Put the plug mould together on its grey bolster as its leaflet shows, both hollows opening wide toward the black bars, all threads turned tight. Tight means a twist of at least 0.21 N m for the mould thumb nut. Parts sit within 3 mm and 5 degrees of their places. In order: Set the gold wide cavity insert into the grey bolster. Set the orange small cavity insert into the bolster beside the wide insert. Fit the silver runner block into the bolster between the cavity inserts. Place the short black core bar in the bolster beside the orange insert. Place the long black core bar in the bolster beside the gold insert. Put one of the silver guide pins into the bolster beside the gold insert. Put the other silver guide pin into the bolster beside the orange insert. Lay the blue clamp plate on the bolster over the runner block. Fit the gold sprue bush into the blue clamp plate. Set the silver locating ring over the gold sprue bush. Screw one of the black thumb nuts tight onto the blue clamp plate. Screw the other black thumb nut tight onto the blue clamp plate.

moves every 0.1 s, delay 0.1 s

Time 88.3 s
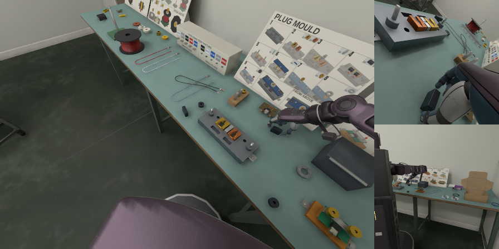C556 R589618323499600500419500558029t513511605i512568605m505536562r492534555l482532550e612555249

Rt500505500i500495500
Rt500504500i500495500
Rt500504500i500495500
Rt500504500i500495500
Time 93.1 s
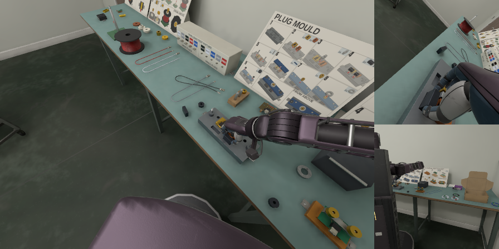C556 R538611310501600502437499578018t513518605i512559605m505537553r492535547l482535543e607545260

R499504500
R499505499
R499505499
R499504499
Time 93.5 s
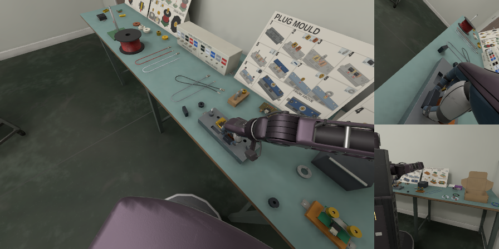C556 R538613310501600502437499578018t513518605i512559605m505537553r492535547l482535543e607546260

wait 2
R499501500
hold
Rt500519495r499501499
Rt500510498i501491498r500501500
R499500500t501500500i500499500r500499500
Rt500498500i500502500r500499500
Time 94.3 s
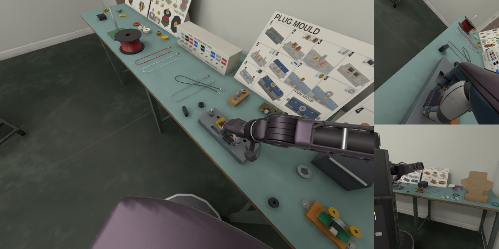C556 R538613310501600502437499578019t513517605i512560605m505537553r492536547l482535543e607546260

Rt500496500i500504500
Rt500494500i500506500m500499502r500500502l500500501
Rm500500505r500499503l500500503
Rt500495500i501503500m500500505l500498504
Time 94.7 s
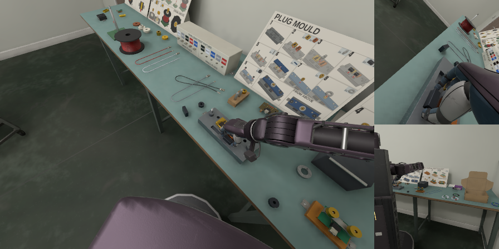C556 R538613310501600502437499578026t513512605i512566605m505537555r492534549l482535544e607546260

R499499500t500493500i501505500m500500505r500499505l500499502
R499494500t499491499i500507500m500500505l501498503
R498488500t500495500
R496480502t500499500m500500502r500500502l501499502e498483501
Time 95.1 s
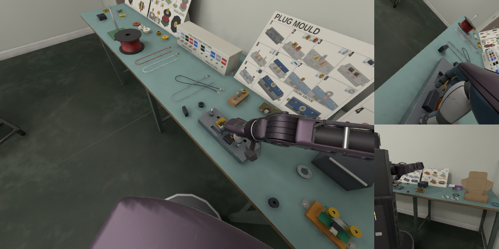C556 R538611310501600502437499578038t512504604i512573605m505537561r492533554l482533548e607545260

R493475505500501500500l500500501e494478505
R485478513500503500500l500500501
R477485521499505500500t500501500
R469494530499507500500
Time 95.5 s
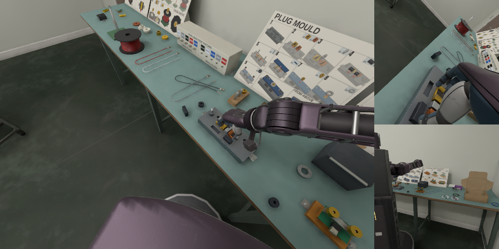C556 R532602315501600501440499580037t513505604i512573605m505537562r492533555l482532549e602538266

R464500534500507500500r500500501
R461503536500508500500
R461504536500508500500e462507536
R461504536500508500500e459505533
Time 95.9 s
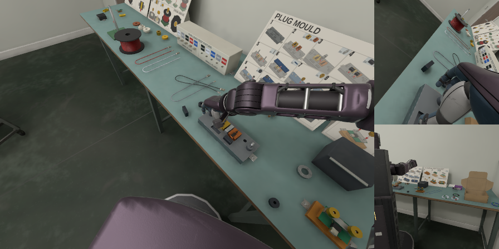C556 R518603329501600500449501586037t513505604i512573605m505537562r492533556l482532550e588540281

R462503536500508500500e458507529
R464503534500508501500e458508525
R467503531501507501500e461507520
R475502523501505500500
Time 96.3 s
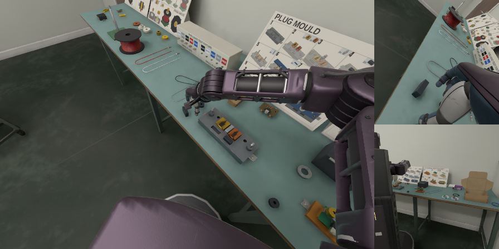C556 R503605343500600499459501591037t513505604i512573605m505537562r492533556l482532550e571543292

R484502515501503500500
R493501507501502500500
hold
hold
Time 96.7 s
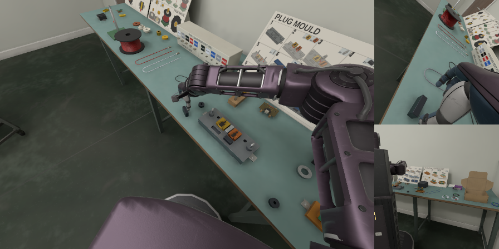C556 R499605347500600500462500592037t513505604i512573605m505537562r492533556l482532550e566544294

hold
hold
R500504499
R500510499
R500517499500501500500
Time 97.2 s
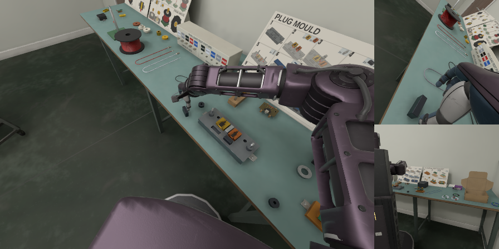C556 R499606347500600500462500592037t513505604i512573605m505537562r492533556l482532550e566546294

R500522500
R500522500500501500500
R500519500
R499513499
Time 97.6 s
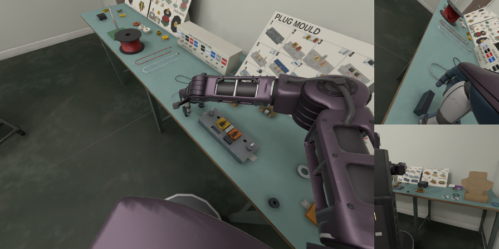C556 R500615347500600500463500593037t513505604i512573605m505537562r492533556l482532550e565552294

R499507499
R499503499
hold
hold
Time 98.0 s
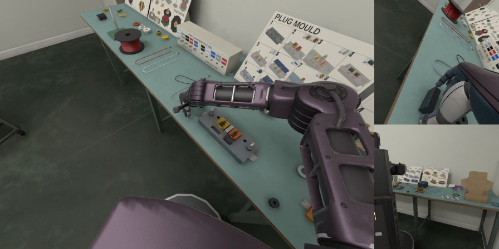C556 R499618347500600500463500593037t513505604i512573605m505537562r492533556l482532550e565553294

hold
Rt500505500i500495500
hold
hold
Rt500504500i501495500
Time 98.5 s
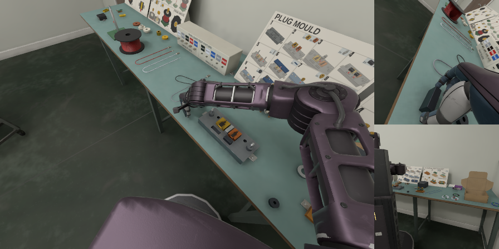C556 R499618347500600500463500593031t513510604i512569605m505537562r492533556l482532550e565553294

Rt500504500i501495500
Ri500495500
Rt500504500i499500500
Rt500503500i500497500
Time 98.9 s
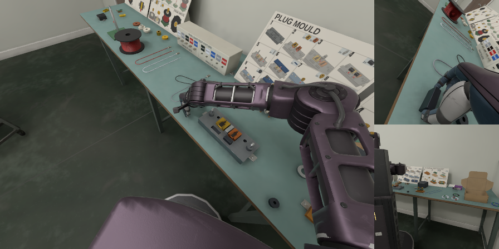C556 R499618347500600500463500593026t513512605i512565605m505537562r492533556l482532550e565553294

Rt500510499i501490499m500500498r500501498l500501499
Rt500516497i502482496m500500497r500500497l501500498
R500497499t501517497i502482496l501500498
R500492499t501519496i502481495m500500497r500500498l501500498e501492500
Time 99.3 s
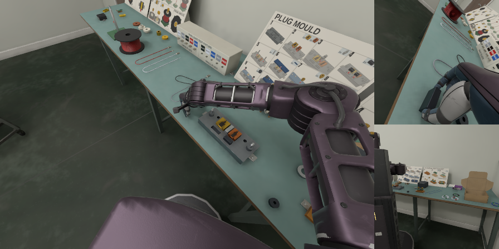C556 R500618347500600500463500593023t513514605i513563605m505537559r492533553l483533548e565553294

R503483497500499500500r500500498l500500498e505485499
R508474492500497500500m500500497r500500498l500500498
R517470484500495500500r500500498l500500498
R525471476500493500500
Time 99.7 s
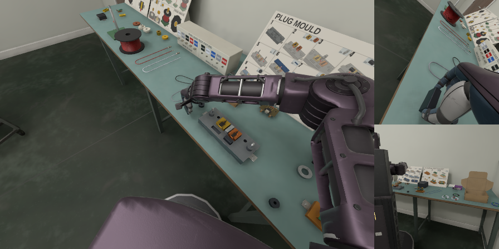C556 R503609344500600500459500591023t513514605i512563605m505537556r492533551l482533546e571546292

R532477470500490500500m500500498r500500498l500501498
R537485466500489500500e543483472
R538493465499488500500e542487469
R538499465499488500500m500501498r500501499l500501499e539492467
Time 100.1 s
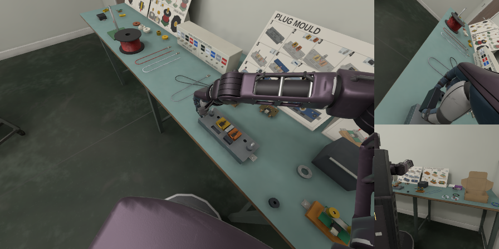C556 R518602331500600500447500585023t513514605i512563605m505537554r492533549l482534544e588539282

R532505469499490500500
R524512477500493499500
R514515486500495499500r499501499
R505514494
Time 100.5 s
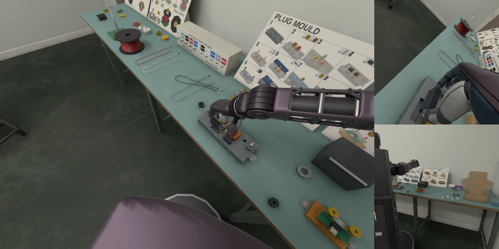C556 R528606322500600501437500578024t513514605i512563605m505538553r492534548l482535543e598541272

R500510498
R499504500499500500500
hold
hold
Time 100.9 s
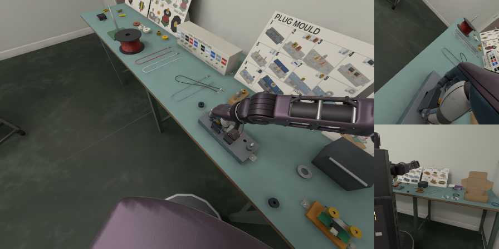C556 R529609321500600500437500578024t513514605i512563605m505538553r491535548l482535543e598542272

hold
R499501499501500500500
R498502498502500500500
R498502498
R499502499
